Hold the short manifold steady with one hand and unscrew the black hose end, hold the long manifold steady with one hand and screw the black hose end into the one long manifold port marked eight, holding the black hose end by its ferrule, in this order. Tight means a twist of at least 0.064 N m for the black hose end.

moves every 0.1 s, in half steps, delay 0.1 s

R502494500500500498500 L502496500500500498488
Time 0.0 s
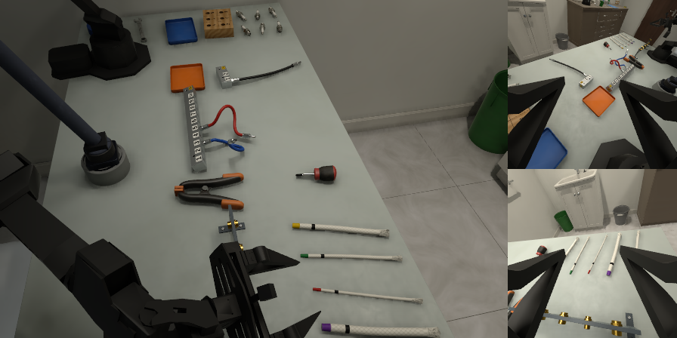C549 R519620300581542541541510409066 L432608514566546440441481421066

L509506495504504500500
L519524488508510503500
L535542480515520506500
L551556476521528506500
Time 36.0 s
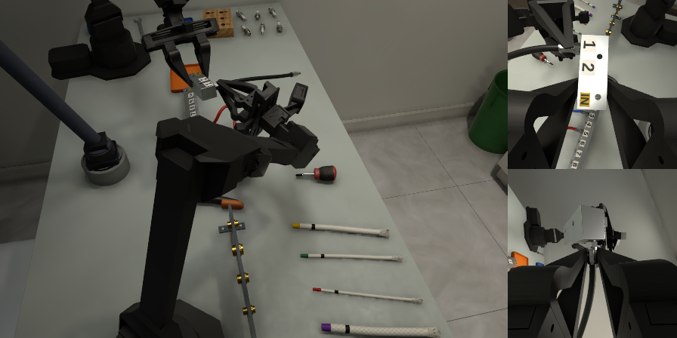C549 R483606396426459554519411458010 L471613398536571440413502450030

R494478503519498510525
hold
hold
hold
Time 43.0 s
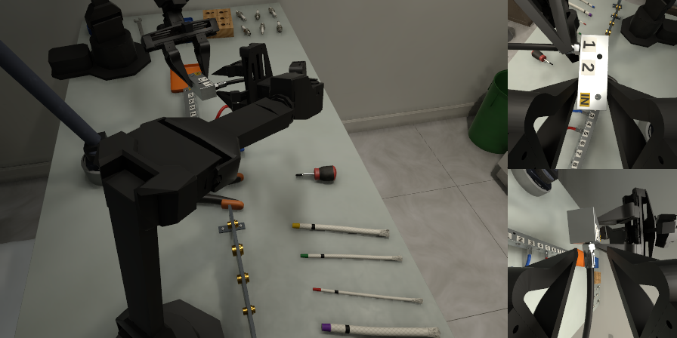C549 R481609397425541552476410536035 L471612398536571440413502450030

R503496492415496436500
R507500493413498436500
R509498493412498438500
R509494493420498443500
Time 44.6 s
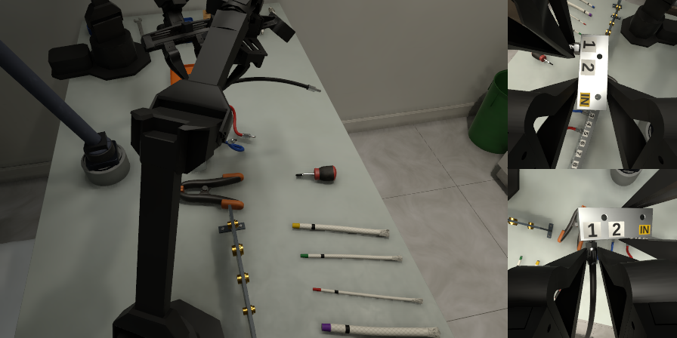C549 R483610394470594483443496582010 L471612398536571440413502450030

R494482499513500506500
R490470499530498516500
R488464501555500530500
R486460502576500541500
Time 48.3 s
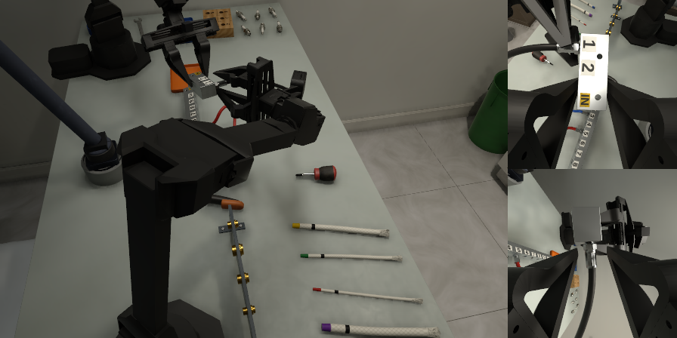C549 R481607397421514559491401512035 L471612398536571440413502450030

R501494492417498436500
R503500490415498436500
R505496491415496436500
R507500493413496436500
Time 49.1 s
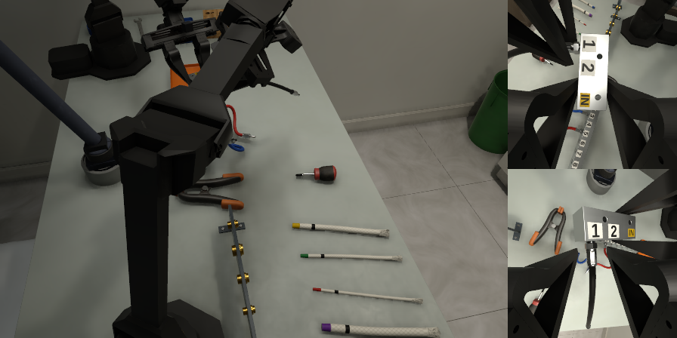C549 R483610395459591499445476580035 L471612398536571440413502450030

R502492498474500479500
hold
R500490500
hold
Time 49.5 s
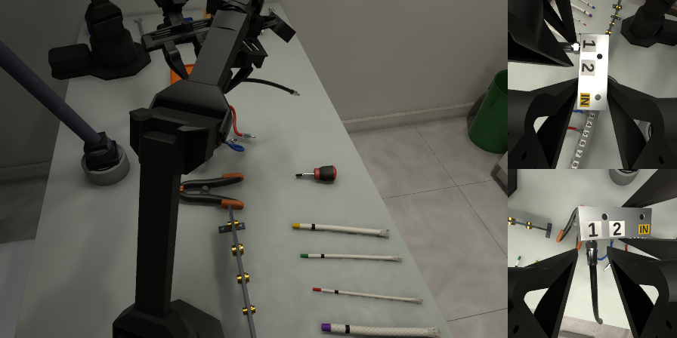C549 R483610394470594484444496582035 L471612398536571440413502450030

hold
R498488500502500498465
hold
hold
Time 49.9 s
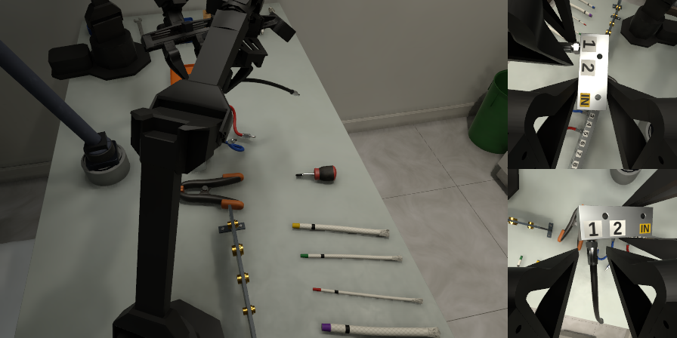C549 R483610394470594484444497583024 L471612398536571440413502450030

R498490502
hold
hold
R496484500513498506500
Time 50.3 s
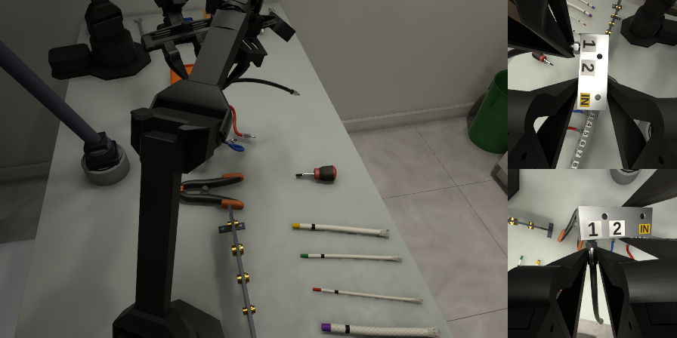C549 R483610394470594483444497582010 L471612398536571440413502450030

R492470497530498516500
R490462499555498528500
R488458501576500541500
R486458502591502549500
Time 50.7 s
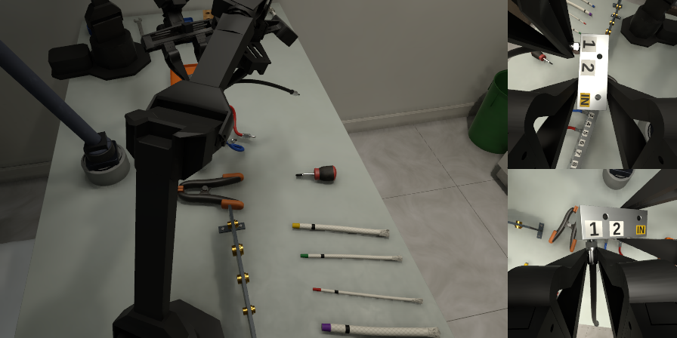C549 R483610395458591500444474579010 L471613398536571440413501450030

R485456504599502554500
R487454505600504556500
R489452505602504556500
R493458505600506558500
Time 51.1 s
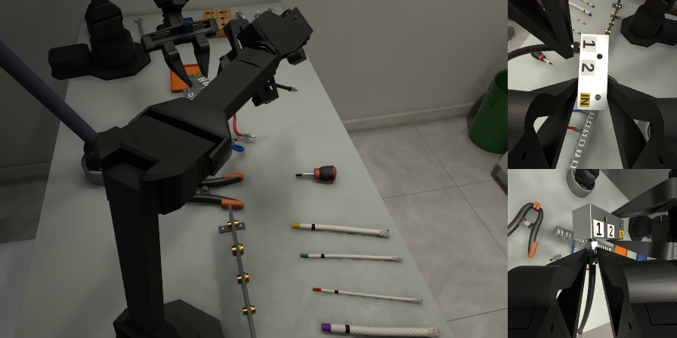C549 R482610396433564539460425553010 L471613398536571440413502450030

R496468504596506561500
R498474504593504563500
R502474502593504563500
R502476502595504565500
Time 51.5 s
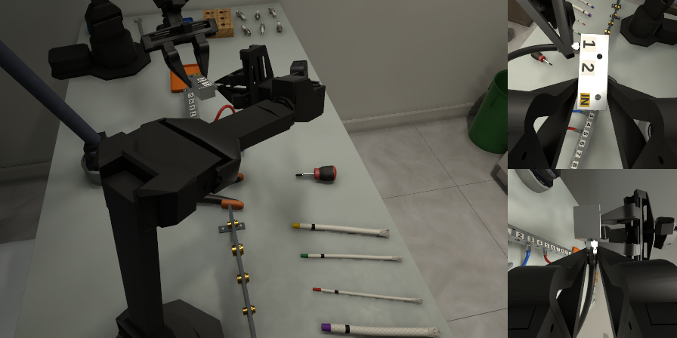C549 R481608397421514559488401507010 L470613397536571440413502451030

R500476502593504563500
R500476502588502558500
R500474502575502547500
R498476502556500535500
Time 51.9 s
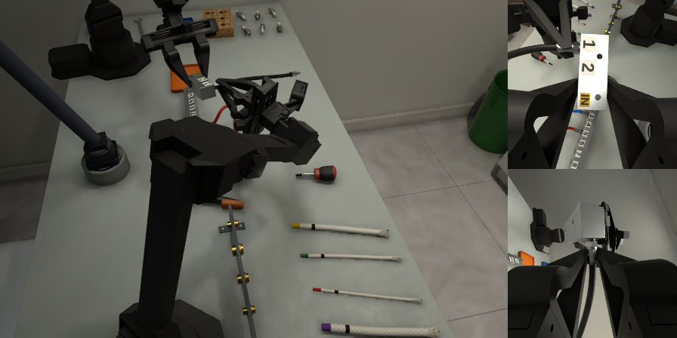C549 R482606397425462555517409461010 L471613397536571440413502450030

hold
R496480504519498510525
hold
hold
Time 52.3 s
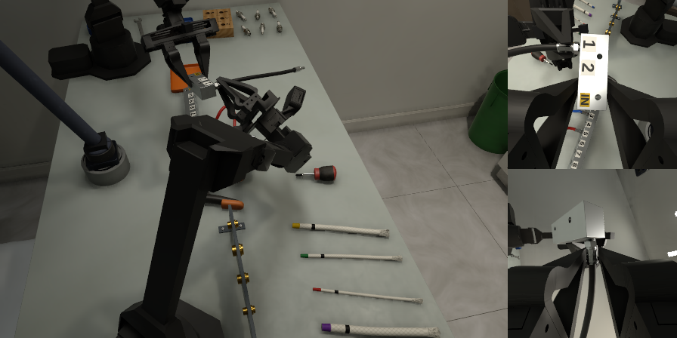C549 R482605397429449549525417450023 L471612398536571440413502450030

hold
R500488500
hold
R500484498495500493500
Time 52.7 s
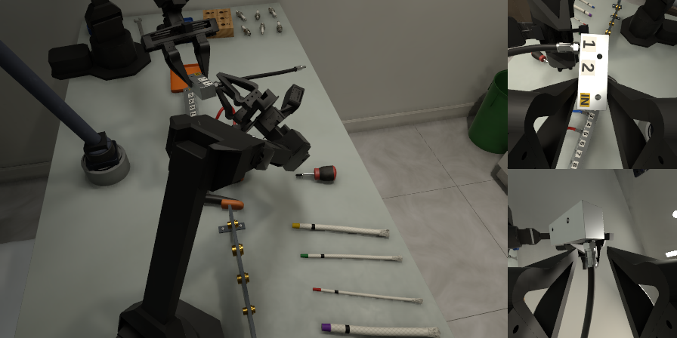C549 R482605397429449549525417450035 L471612398536571440413502450030

R498478496480502482500
R498472496459502467500
R499460494443504451500
R497462494432504442500
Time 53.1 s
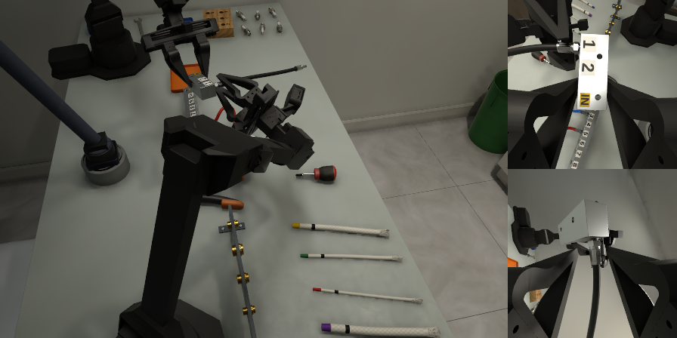C549 R482606398424468557516406469035 L471612398536571440413502450030

R494470495425502437500
R494472495421502435500
R497474494421502433500
R499482494419502434500
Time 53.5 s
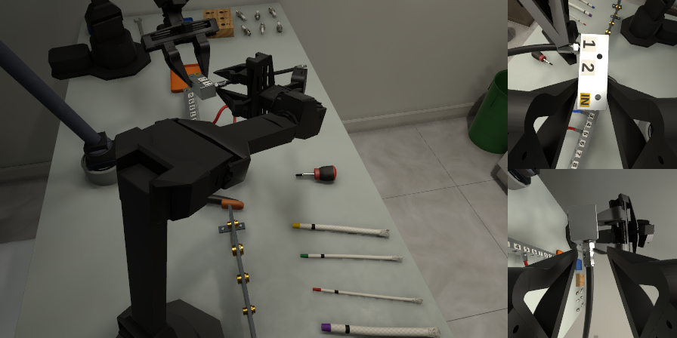C549 R481607397421521558487403518035 L471612397536571440413502450030

R501494492417498436500
R503500492414496438500
R505496491415496436500
R509500493413496436500
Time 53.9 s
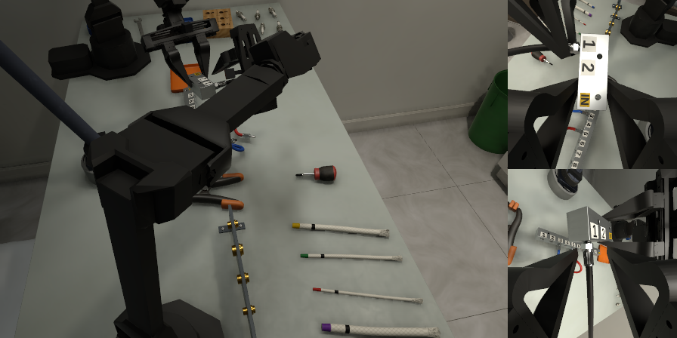C549 R482608396436568534459432561035 L471612397536571440413502450030

R509500493413498436500
R509496493420498441500
R507494495433498450500
R505492494454498465500
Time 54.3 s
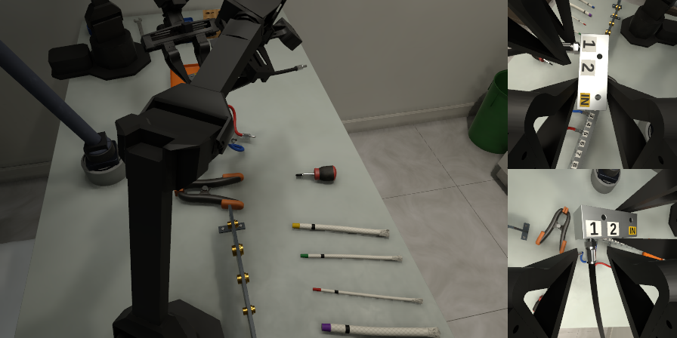C549 R483609395461592495445481581035 L471612397536571440413502450030

R500492496474500479500
R500490498
hold
hold
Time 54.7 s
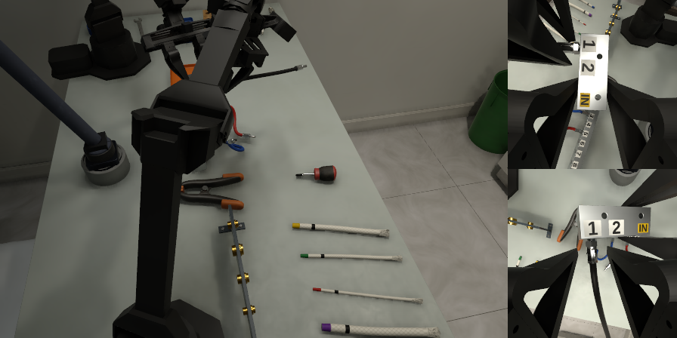C549 R484610394469594484444496582035 L471612397536571440413502450030

R498490502502498498465
hold
hold
R498490500
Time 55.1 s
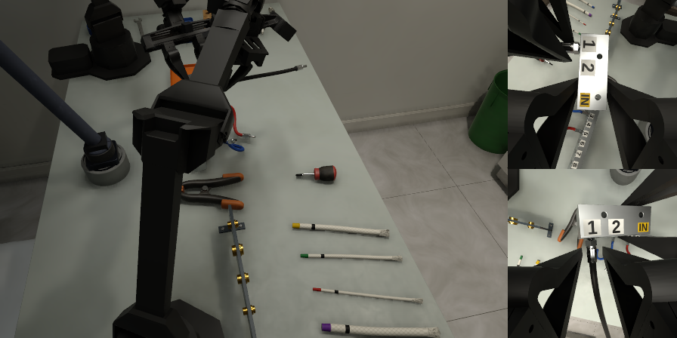C549 R484610394470594483443496582016 L471612397536571440413502450030

hold
hold
R496482500513500506500
R492470497530498516500
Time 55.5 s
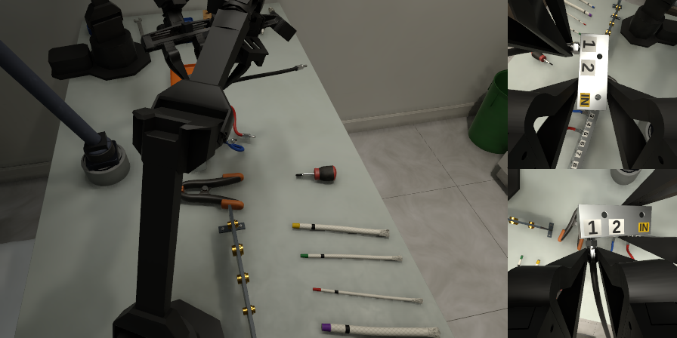C549 R484610394469594484443496582010 L471613398536571440413502450030

R490462499555500528500
R488460501576500541500
R486458502591502551500
R483456504599502554500
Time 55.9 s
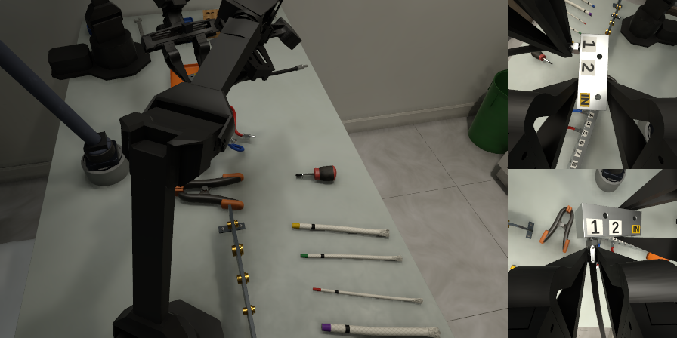C549 R483610395451587510447461575010 L471613398536572440413501450030

R483456504602504556500
R485454504602504556500
R487458507600504558500
R489470507596504561500
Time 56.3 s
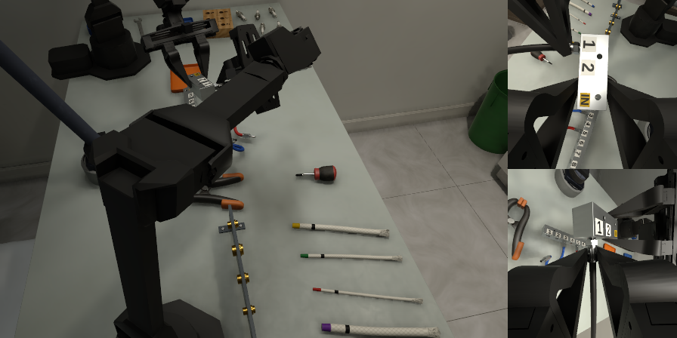C549 R482609396429552547467416544010 L470613397536571440413501450030

R493474507596504561500
R495474506595504563500
R495474506595504563500
R494474503595502563500
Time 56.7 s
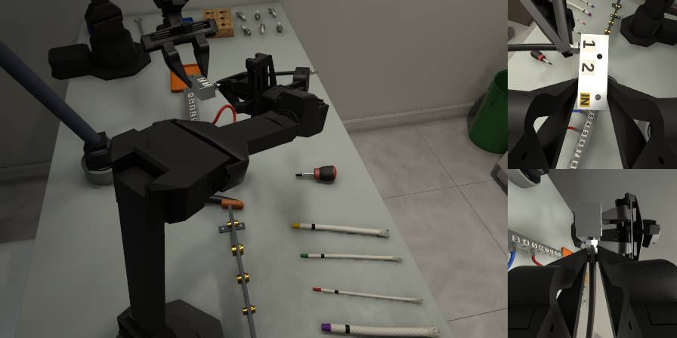C549 R482607397421493561501401489010 L470613397536571440413502450030

R494472503588502556500
R494470503577500547500
R492472503556498535500
R492476503536498520500
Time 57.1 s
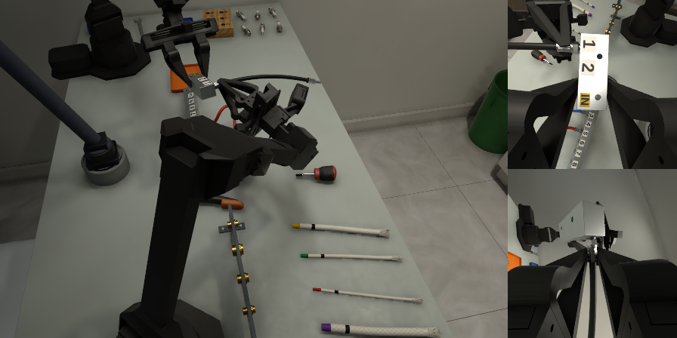C549 R483606397428455553521413455010 L471613398536571440413502450030

R489478505519498510525
hold
hold
hold
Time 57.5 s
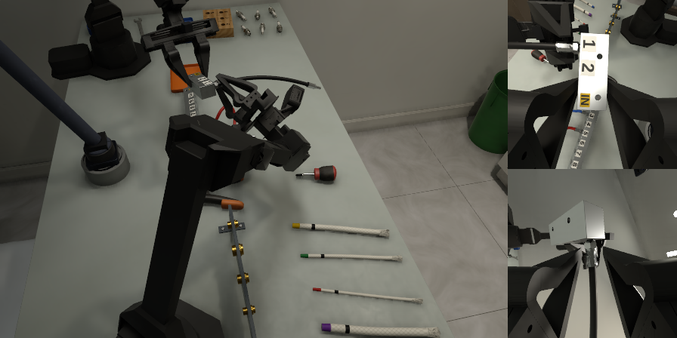C549 R482605397429449549525417450034 L471612398536571440413502450030

hold
R500488500
R500484498497500494500
R499478494480500482500
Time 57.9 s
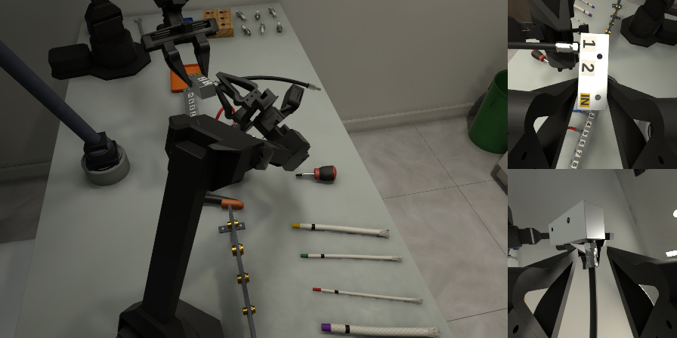C549 R482605397429449549525417450035 L471612398536571440413502450030

R499472494459502467500
R499462492443502451500
R497462494432504442500
R493470495425502437500
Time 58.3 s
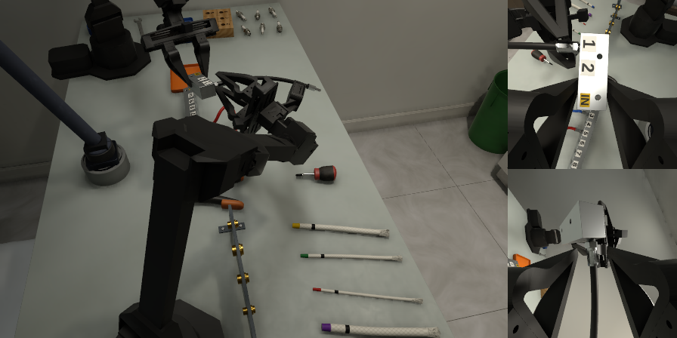C549 R481606397422480559510402481035 L471612398536571440413502450030

R493472495421502435500
R497474494421502433500
R499482494419502434500
R501496494417498436500
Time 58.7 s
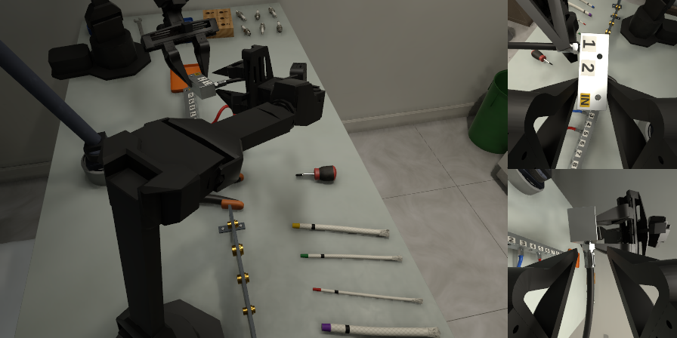C549 R481608397425541552476410536035 L471612398536571440413502450030

R501502492414496438500
R503498490415496436500
R507502491413496436500
R509500493413498436500
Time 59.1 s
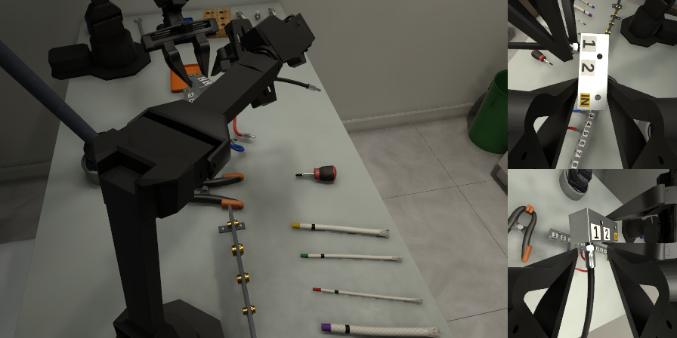C549 R482609395442577525454443568035 L471612398536571440413502450030

R507494493420498441500
R505492493433498450500
R503490494454498465500
R502490496474500479500
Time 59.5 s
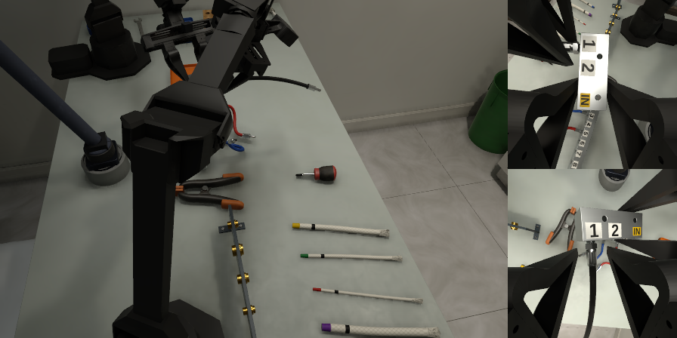C549 R483609394466593489444489582035 L471612398536571440413502450030

hold
R500490500
hold
hold
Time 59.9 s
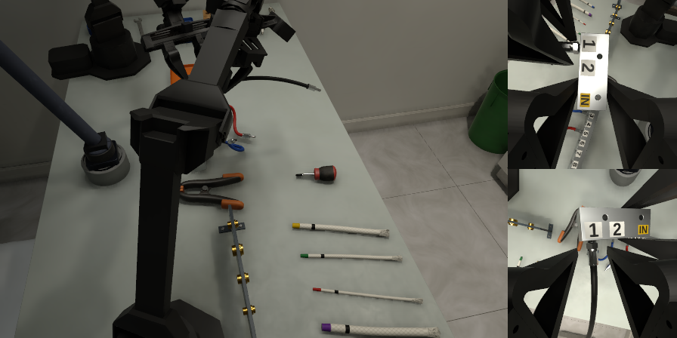C549 R483610394469594484444496583035 L471612398536571440413502450030

R498490502502498498465
hold
hold
hold
hold
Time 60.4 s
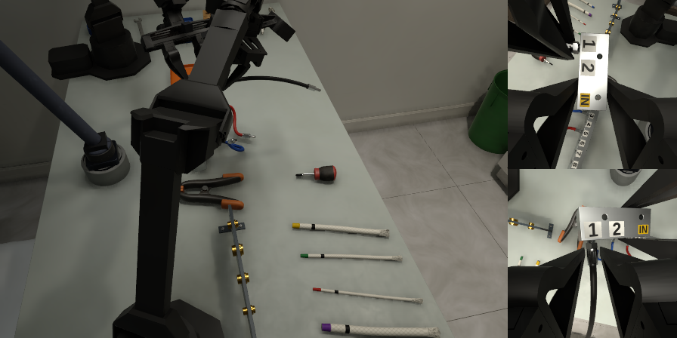C549 R483610394470594483443496582012 L471612398536571440413502450030

hold
R494482499513500506500
R490470497530500516500
R488462499553500528500
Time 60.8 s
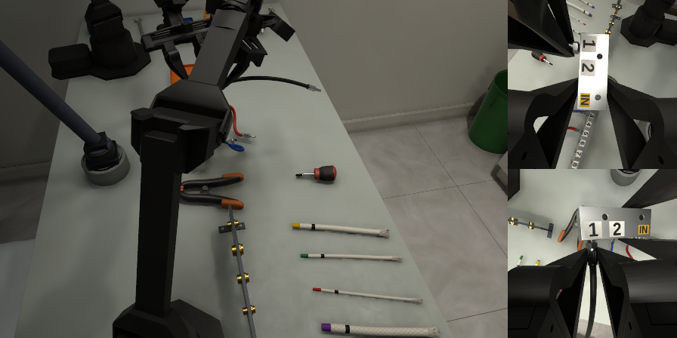C549 R483610394468594484443494582010 L471613398536572440413502450030

R486458500576500541500
R485458504591502551500
R485456506599502554500
R487456507603502554500
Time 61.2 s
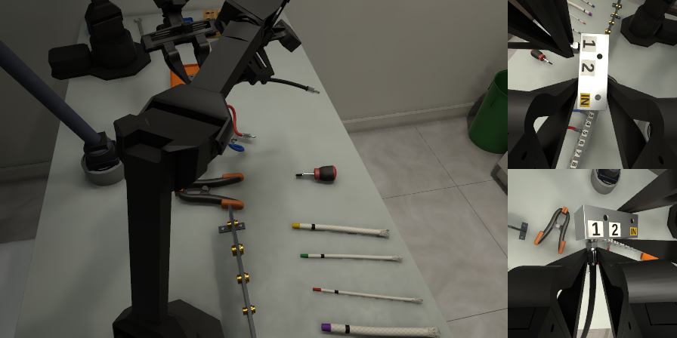C549 R482610395448584515449455573010 L471613398536572440413501450030

R487454507603504554500
R491460507602504558500
R493470505598504561500
R497476506595504563500
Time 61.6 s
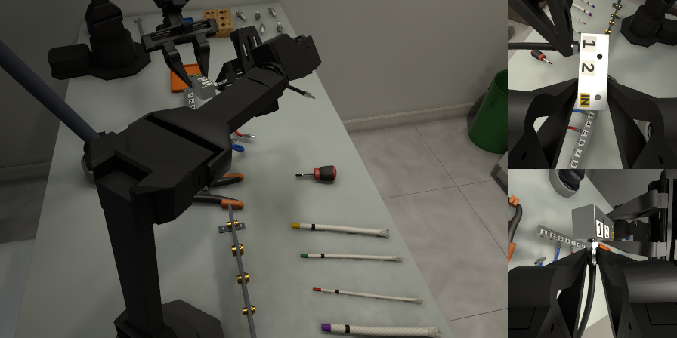C549 R482608396425540553474409532010 L470613398536571440413502450030

R502476504595504563500
R502478504595504563500
R498478504596504561500
R498478504586502556500
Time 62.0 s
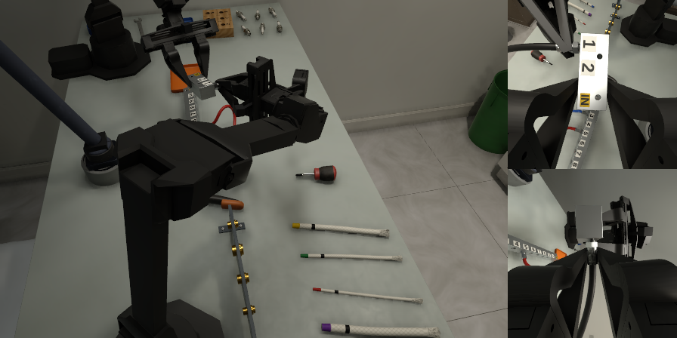C549 R482607397421485560505402482010 L471613398536571440413502450030

R498476504575500547500
R496476504554500534500
R494478503534498520500
R494480503519498510525
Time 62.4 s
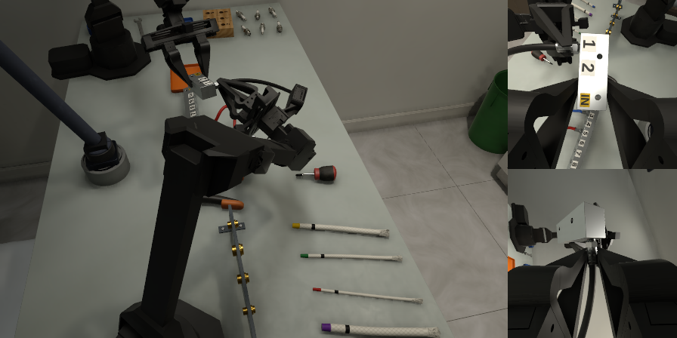C549 R483606397428453551522415453010 L471613398536571440414501450030

hold
R494484503
hold
hold
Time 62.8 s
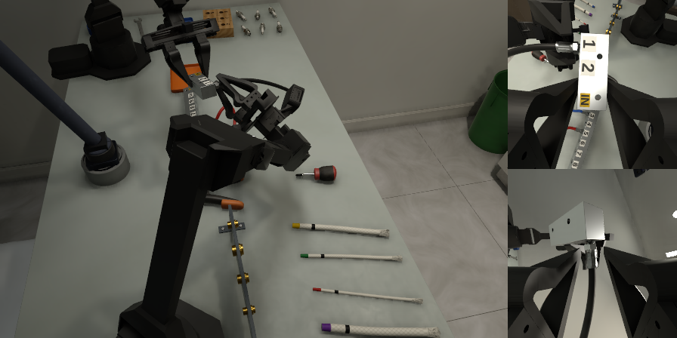C549 R482605397429449549525417450035 L471613398536571440413502450030

hold
R498486498495500493500
R499480494480502482500
R499474494459502467500
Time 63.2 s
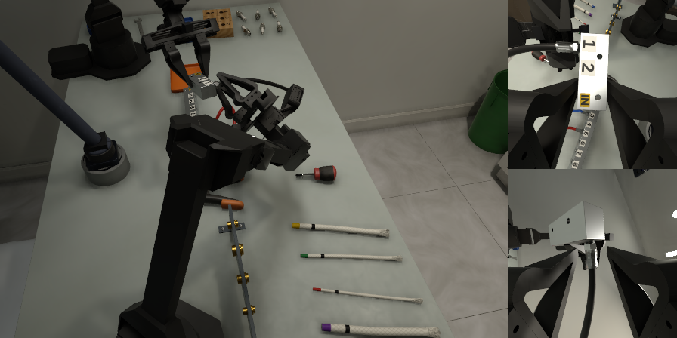C549 R482605398429450549525416452035 L471613398536571440413502450030

R499462492443504451500
R497462494430504442500
R494468495423502437500
R494472495421502435500
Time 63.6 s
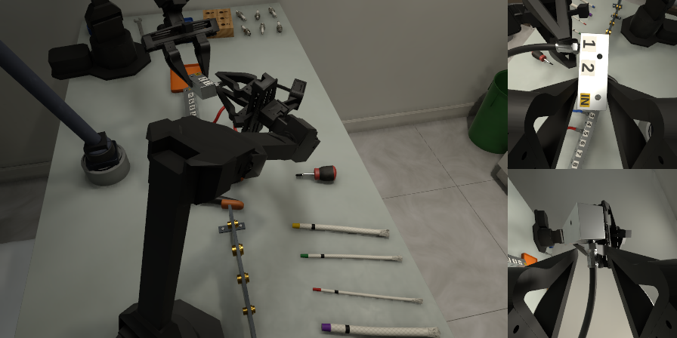C549 R481606398421487560506401487035 L471613398536571440413502450030

R496472496421502435500
R499482494421502435500
R499494494417498436500
R501500492415496436500
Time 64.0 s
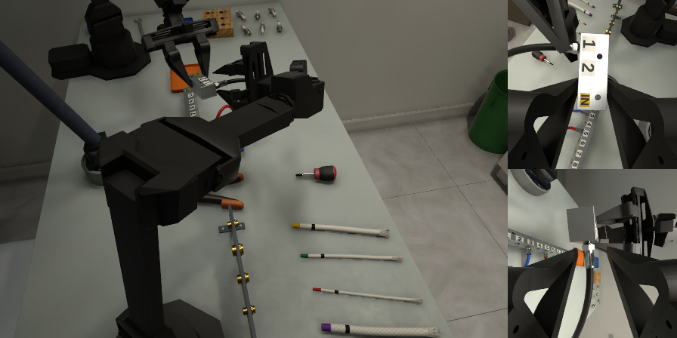C549 R481608397425541552476410536035 L471613398536571440413502450030

R503496490415496436500
R507500493412496438500
R511498493412498438500
R509494493420498443500
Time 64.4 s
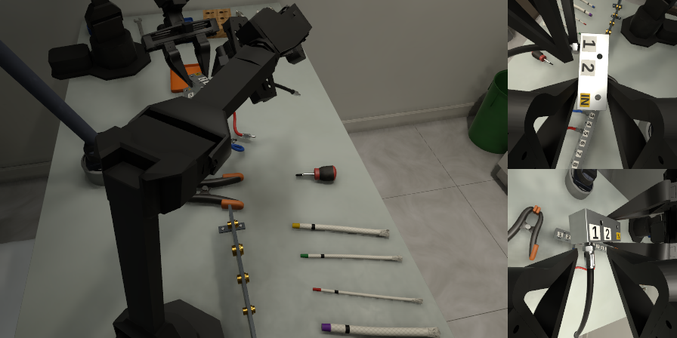C549 R482609396445581519452450572035 L471613398536571440413502450030

R507492493433498450500
R503490494454498465500
R502490496474498479500
R500490498
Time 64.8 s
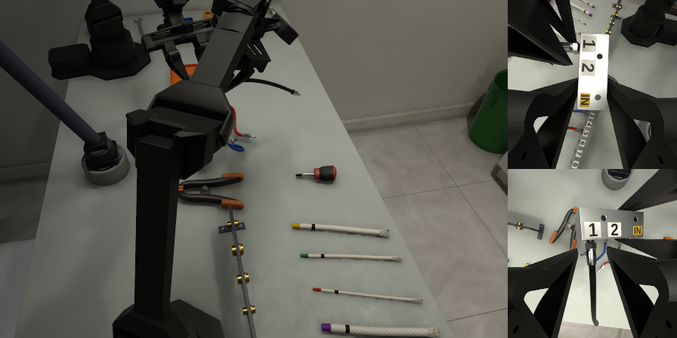C549 R483609394467593487444491582035 L471613398536571440413502450030

hold
hold
R498490500502500498500
hold
R498490500502500498465
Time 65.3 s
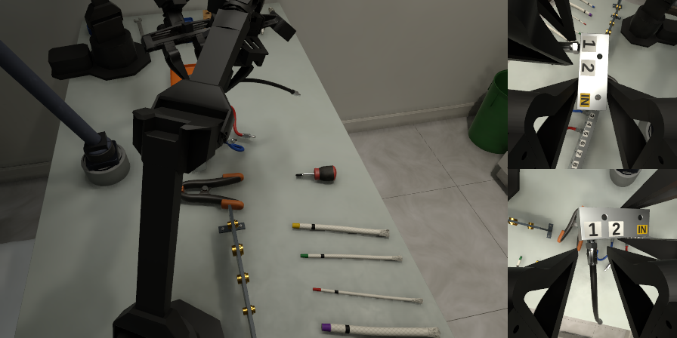C549 R483609394469594484443496582035 L471613398536571440413502450030

hold
hold
hold
hold
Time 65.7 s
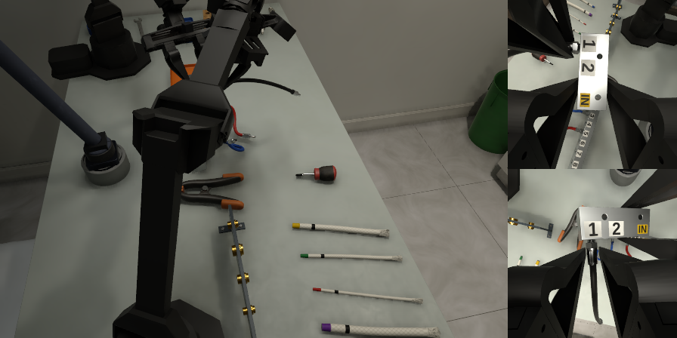C549 R483609394469594483443496582012 L471613398536571440413502450030

hold
R494482499513500506500
R490470499530498516500
R488464499553498528500
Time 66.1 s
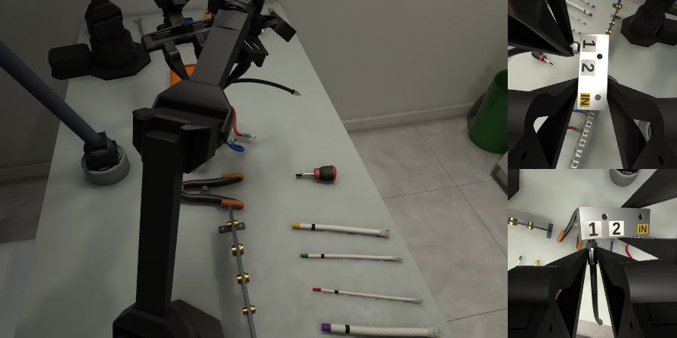C549 R483610394467593486443492582011 L471613398536572440413502450030

R486460500576500541500
R485460504591502549500
R485458506599502554500
R485456506602502556500
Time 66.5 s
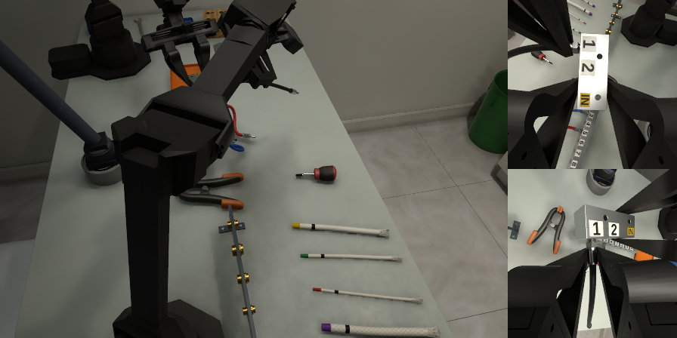C549 R483610396441577525453442567010 L471613398536572440414501450030

R485454506602504556500
R487460507600504558500
R491472507598504561500
R493476507595504563500
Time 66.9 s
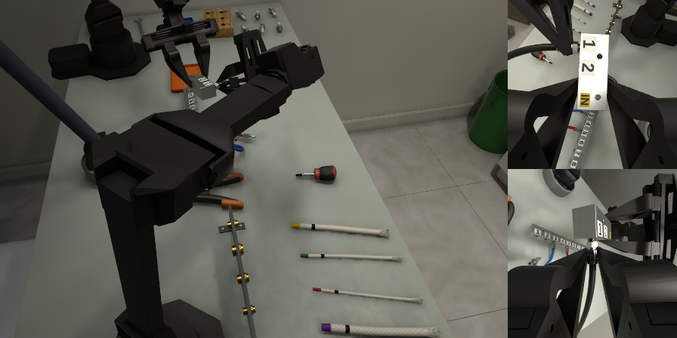C549 R482608396425540552474409532010 L471613398536572440414501450030

R497476506595504563500
R497476506595504563500
R495476506595502563500
R494474503588502556500
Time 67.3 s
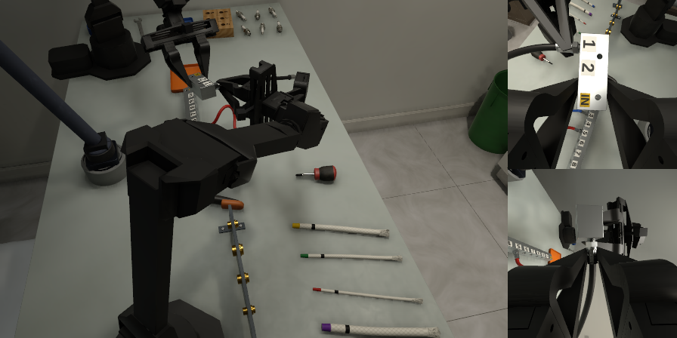C549 R483607397421485560505402482010 L471613398536571440414501450030

R494474503575500547500
R492476503556500535500
R492478503
R490480503519498510525
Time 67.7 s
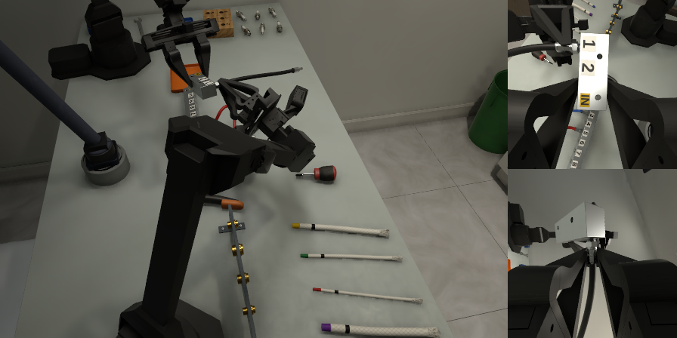C549 R483606397429451551523416452010 L471613398536571440414501450030

R489480505
hold
hold
hold
